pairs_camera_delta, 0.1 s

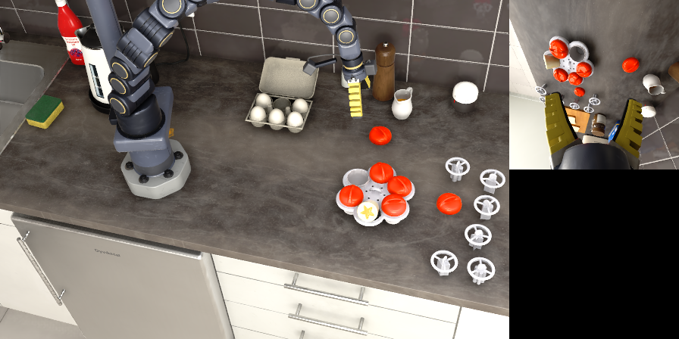R 232 -152 1501, 27 75 61, 27 -66 70, 75. Camera 1278, -11 -65 -75

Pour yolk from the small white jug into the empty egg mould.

position x=+23 y=-13 z=+27 rotation rx=+6.4 ry=+9.6 rz=+8.1 grip=-1
